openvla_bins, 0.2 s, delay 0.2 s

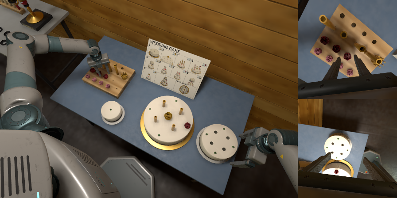R 401 229 786, -9 38 92, -48 79 -37, 128. L -316 -183 1235, 3 44 90, 96 -27 10, 52. Base. Camera 1116, -3 -44 -90

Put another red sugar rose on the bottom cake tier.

128 128 128 128 128 128 255 128 128 127 128 128 128 103 128 128 128
